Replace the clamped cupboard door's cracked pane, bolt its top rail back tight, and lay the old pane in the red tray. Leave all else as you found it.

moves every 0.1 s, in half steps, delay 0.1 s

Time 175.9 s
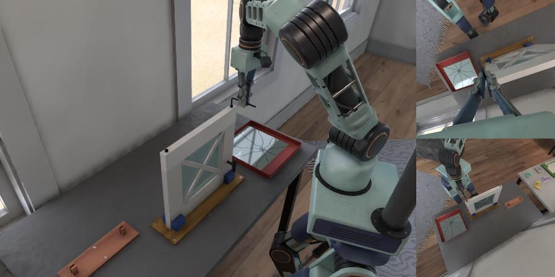C538 R533635477500600501429501430006e548549391

R491500496498498500500
R493500497498490500500
R496500501498484500500
R498500502498482500500
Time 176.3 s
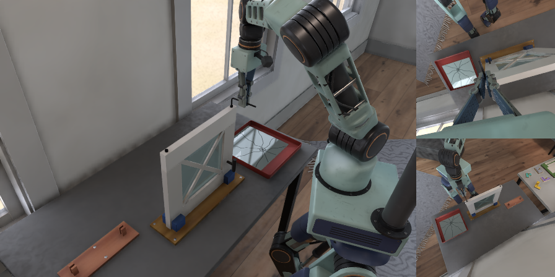C538 R533635477501600500436500423004e549548393

R499500504500482500500
R501500504500484502500
R499500504500488502500
hold
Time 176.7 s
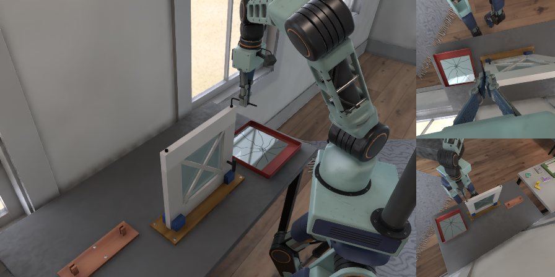C538 R533635477500600500445500417003e552546394

hold
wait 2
R498504502
R498506502
R500500500500500500500
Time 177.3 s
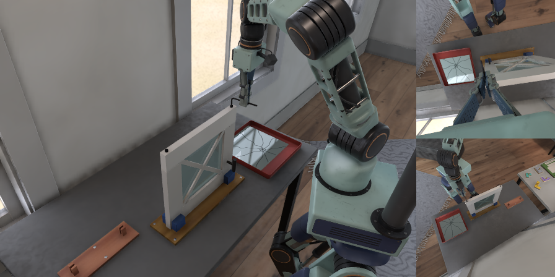C538 R533635477500600500445500416003e552546394

R498500500
hold
hold
hold
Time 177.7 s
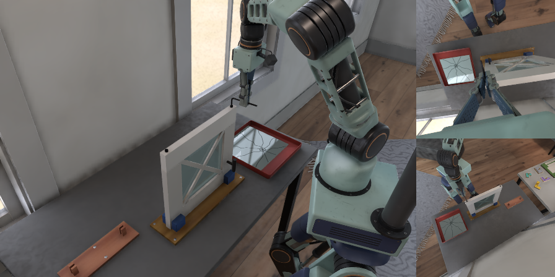C538 R533635477500600500445500416003e551546394

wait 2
R498498502
R498494502
R498492500
R498492500
R500492500
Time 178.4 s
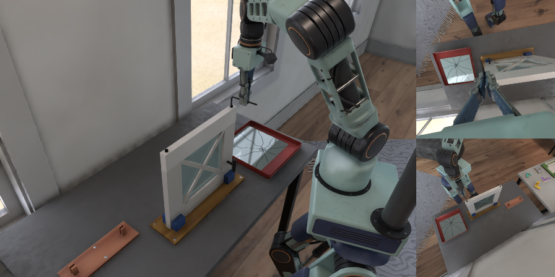C538 R533634478500600500445500416003e552546394

R500492500
hold
R500498500
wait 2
R500490500
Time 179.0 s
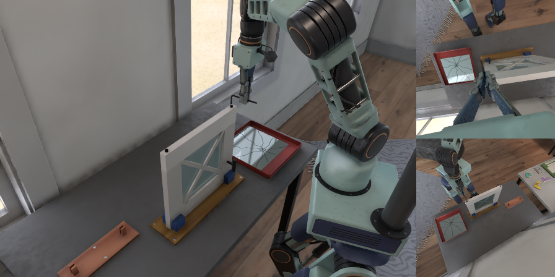C538 R533633478500600500445500416003e552546394

R500480500
R500476500
R500480500500492500500
R500488500500462500500
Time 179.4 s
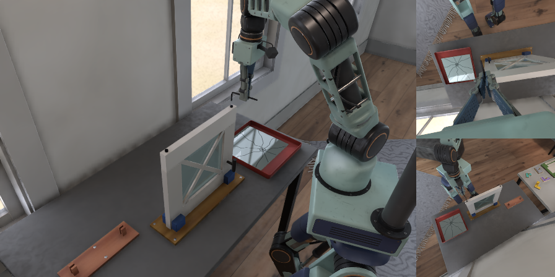C538 R533629478500600500446500416003e553545394

R500496500500428500500
R500500502500412500500
R500500500500410500500e566464533
R500500500500412500500
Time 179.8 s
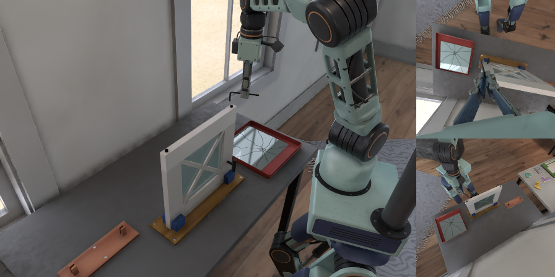C538 R533628478500600500497500400003e565538399

R500500500500410500500
R500500500500410500500e566476541
R500500498500410500500
R500500500500412500500
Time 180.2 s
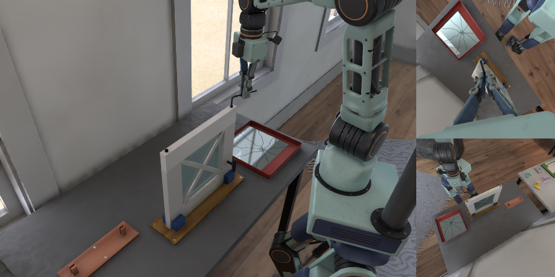C538 R533628478500600500561500421003e579533408

R500500500500412500500
R500500500500410500500
R500500500500408500500
R500500500500410500500e520496518
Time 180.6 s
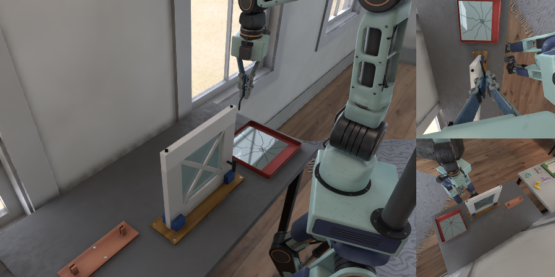C538 R533628478500600500598500478003e588531415

R498500498500418500500
R492500493500444500500
R483500485500472500500
R465498473500480500500
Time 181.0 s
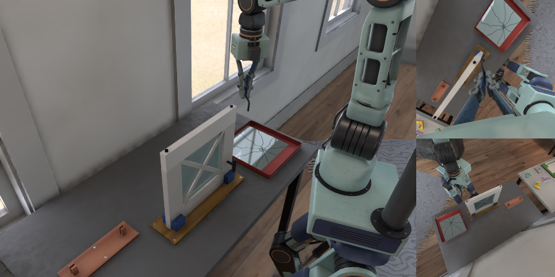C538 R532628477500600500596500528003e590531417

R451498464500474500500
R439498454500468500500e530504571
R434500451498466502500
R429500446498464502500
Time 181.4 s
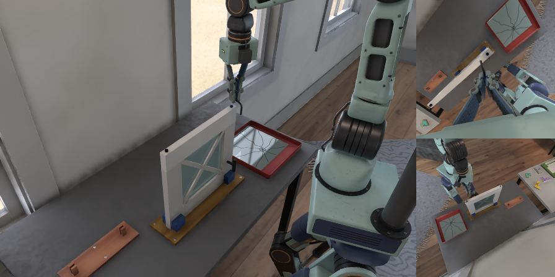C538 R521627468501600500588499547003e595532431

R429498446498464502500
R429498446498464500500
R429500448500464500500
R429500446500464502500
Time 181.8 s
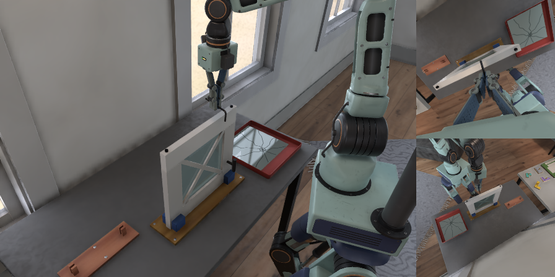C538 R506627456501600500572500570003e588536446

R431498445500464502500
R431498445498462502500
R429498446498462500500
R431498447500464500500
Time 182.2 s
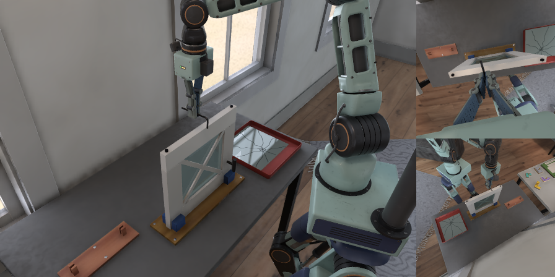C538 R490627445500600500550500587003e574543454

R431498445500464502500
R431498445500464502500
R434500449500464502500
R439500454500468502500
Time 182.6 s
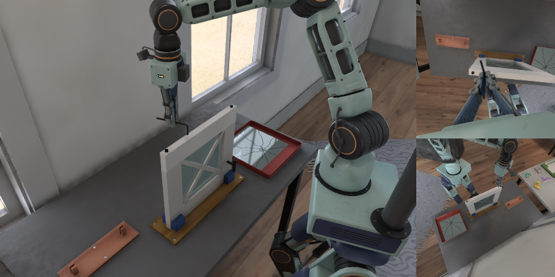C538 R475626433501600500524500597003e558551456

R446498459498472502500
R461498470498480502500
R478500482500488502500
R490500492500494502500
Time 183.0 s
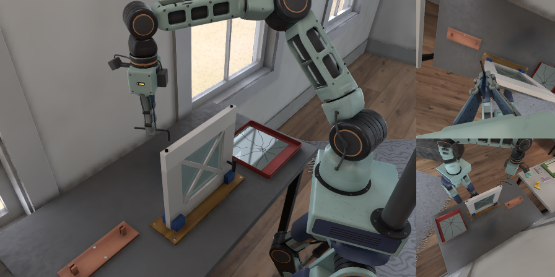C538 R465626425500600499505501600003e548556454

hold
hold
hold
R498506500500500498500
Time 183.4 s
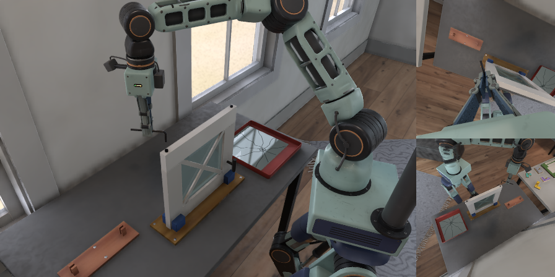C538 R464626424500600500504500600003e548556454

R498514502
R499526504502502498500
R499532504e495504497
R498528502502502500500e495502497
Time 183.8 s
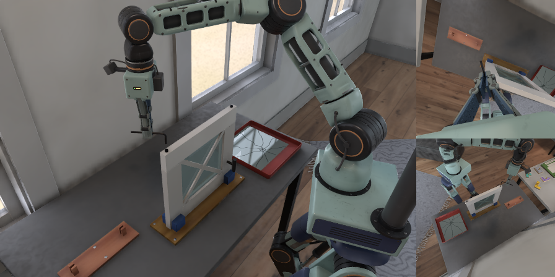C538 R464630425501600500505500600003e546558454

R500516502
R500508500
hold
hold
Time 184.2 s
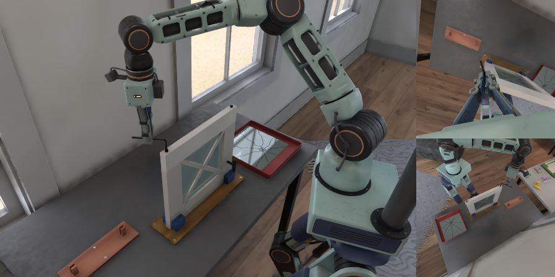C538 R464633425501600501505499600003e546558454

hold
R500500500
R502504500
R502506500
R500504500
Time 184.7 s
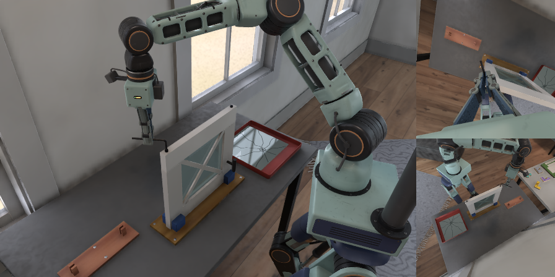C538 R464634425501600501505499600003e546558454

R500504500
R500506500
R500506500
R500508500
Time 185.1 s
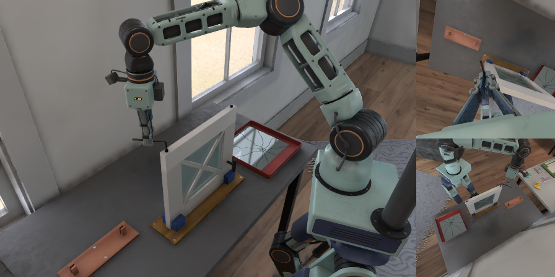C538 R464635425501600501505499600003e546558454

R500500500
hold
hold
hold
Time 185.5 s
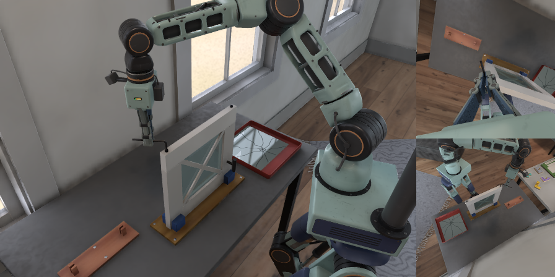C538 R464635425501600501505499600003e546558454

hold
hold
hold
R500502500
R500504500
R500506500
R500508500
R500500500
R500500500500500500500
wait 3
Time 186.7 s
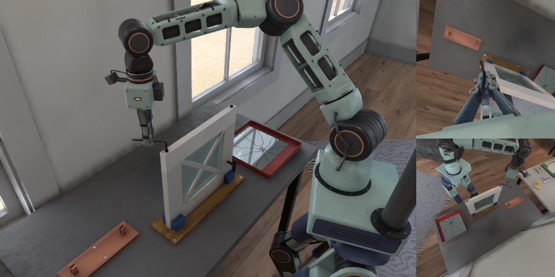C538 R464635425502600501505499600003e546559454

hold
hold
R500502500
R500504500
R500506500
hold
R500500500
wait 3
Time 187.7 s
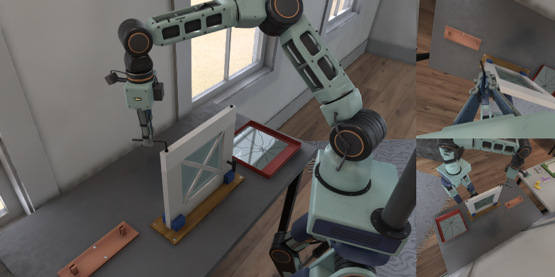C538 R464635425502600501505499600003e546559454

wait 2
R500498500
R500494500
R500492500
R500494500
R500496500
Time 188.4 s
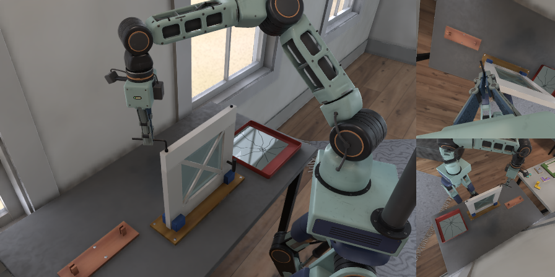C538 R464634425502600501505499600003e546558454

hold
hold
hold
R500502500
R500504500
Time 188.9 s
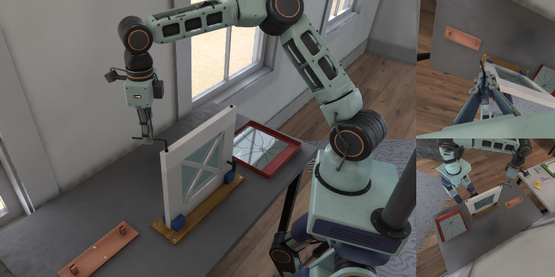C538 R464633425502600501505499600003e546558454

R500506500
R500506500
R500506500
R500506500
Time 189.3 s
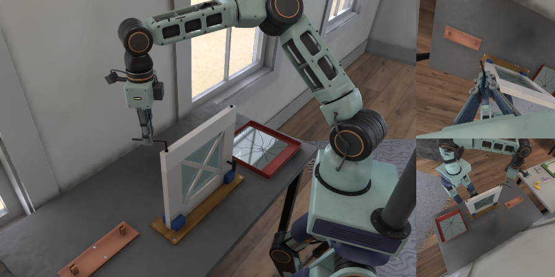C538 R464635425502600501505499600003e546559454

R500506500
R500508500
R500500500
hold
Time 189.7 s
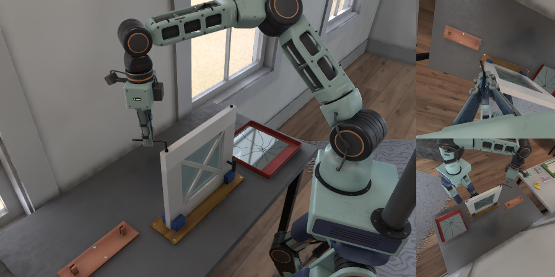C538 R464635425502600501505499600003e545559454

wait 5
R500502500
R500504500
R500506500
R500508500
R500500500
hold
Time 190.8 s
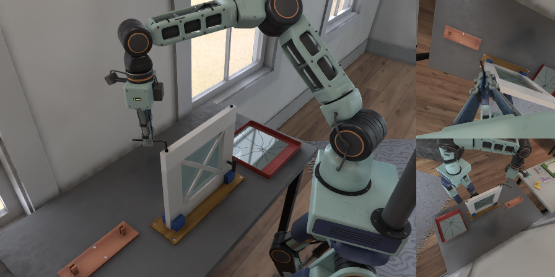C538 R464635425502600501505499600003e545559454

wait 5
R500502500
R500504500
R500506500
R500508500
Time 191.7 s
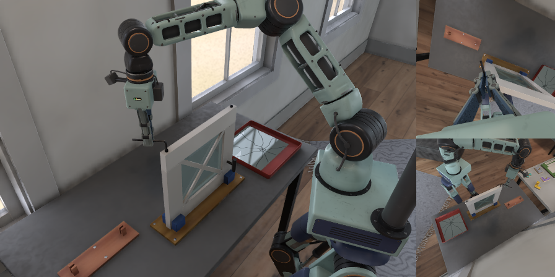C538 R464635425502600501505499600003e545559454

R500500500
hold
hold
hold
hold
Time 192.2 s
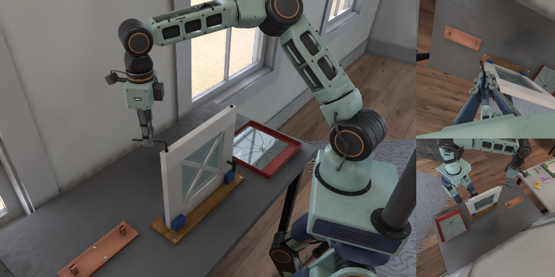C538 R464635425502600501505499600003e546559454

hold
R500500500500498500500
R500498498500496500500
R499494496500492500500
R499492496500488500500
R499494496500490500500
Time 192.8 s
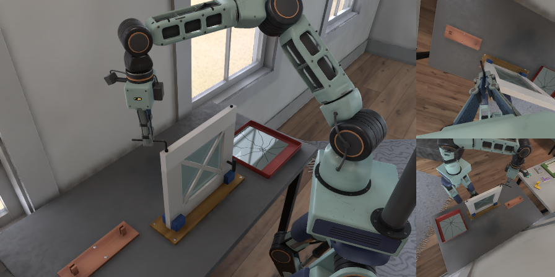C538 R464634424502600501501499600003e545559454

R502498498500494500500
R502500498
hold
hold
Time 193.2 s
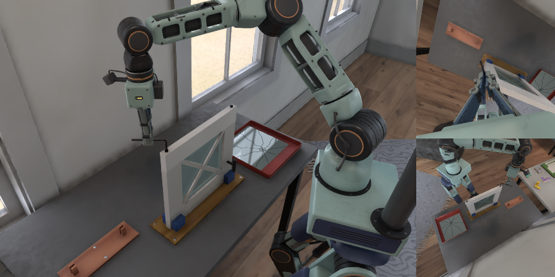C538 R464634424502600501497499600003e545559454

hold
R498504500
R498506500
R500506500
R500506500
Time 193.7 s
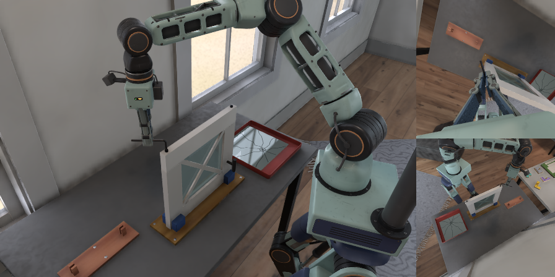C538 R464634424502600501497499600003e545559454

R500508500
R500500500
hold
hold
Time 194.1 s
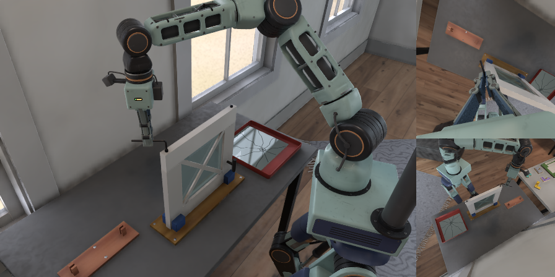C538 R464634424502600501497499600003e545559454

hold
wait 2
R500496500
R500494500
hold
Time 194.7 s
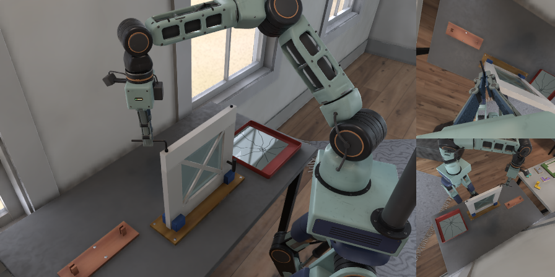C538 R464634424502600501497499600003e545559454

R500498498
hold
R500500500
hold
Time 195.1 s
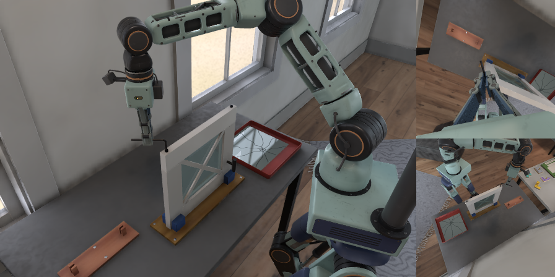C538 R464633424502600501497499600003e545559454

R500504502
R500506500
R500506500
R500506500
R500506500
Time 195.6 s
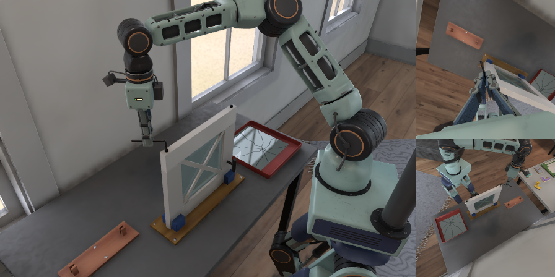C538 R464634424502600501497499600003e545559454

R500500500
hold
hold
hold
hold
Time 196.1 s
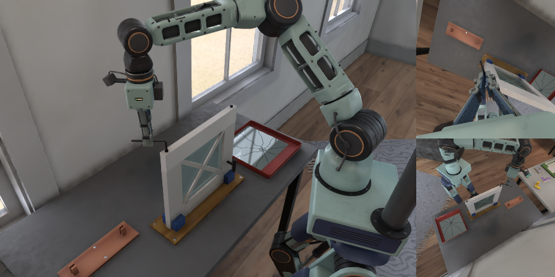C538 R464634424502600501497499600003e545559454

hold
R500498500
R500494500
hold
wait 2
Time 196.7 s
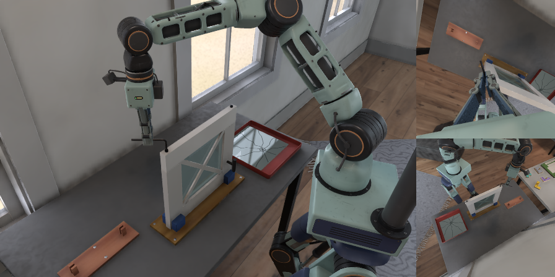C538 R464633424502600501497499600003e545559454

R500502500
R500504500
R500506500
R500506500
R500506500
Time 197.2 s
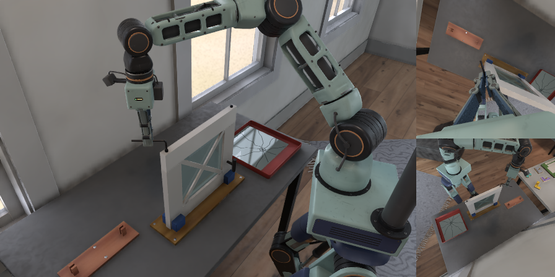C538 R464634424502600501497499600003e545559454

R500508500
R500500500
hold
hold
hold
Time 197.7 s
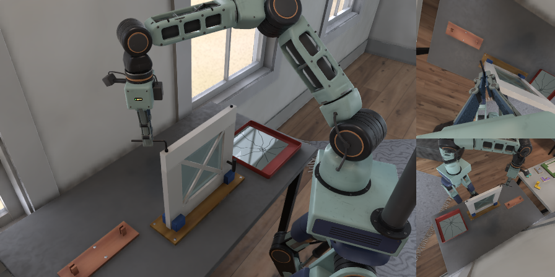C538 R464634424502600501497499600003e545559455

hold
hold
R500496500
R500494500
hold
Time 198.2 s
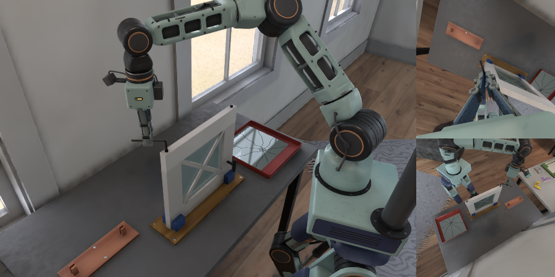C538 R464634424502600501497499600003e545559454

hold
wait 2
R500504500
R500506500
R500506500
